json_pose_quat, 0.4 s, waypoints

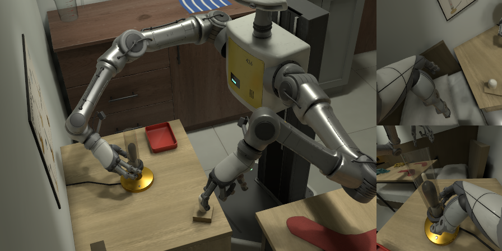R 614 37 81, -69 14 -71, 21 98 -1, 69, tips 12 8 134, 26 93 136, 6 94 136, -11 45 67. L 506 446 252, 0 0 -100, -100 0 0, 104, tips 9 10 133, 26 -112 135, 6 -113 135, -11 -44 72. Base. Camera 984 1162 1228, -36 -68 -64, -86 50 -5
{"right": {"position": [0.614, 0.037, 0.081], "rotation": [0.382, -0.098, -0.918, -0.037], "gripper": 0.069, "thumb": [0.012, 0.008, 0.134], "index": [0.026, 0.093, 0.136], "middle": [0.006, 0.094, 0.136], "ring": [-0.011, 0.045, 0.067]}, "left": {"position": [0.506, 0.446, 0.252], "rotation": [0.002, 0.707, -0.707, 0.000], "gripper": 0.104, "thumb": [0.009, 0.010, 0.133], "index": [0.026, -0.112, 0.135], "middle": [0.006, -0.113, 0.135], "ring": [-0.011, -0.044, 0.072]}, "base": [0.000, 0.000, 0.000]}

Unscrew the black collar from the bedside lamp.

{"right": {"position": [0.613, 0.037, 0.081], "rotation": [0.379, -0.136, -0.914, -0.059], "ring": [-0.011, 0.043, 0.071]}, "left": {"rotation": [0.001, 0.707, -0.707, 0.000]}}
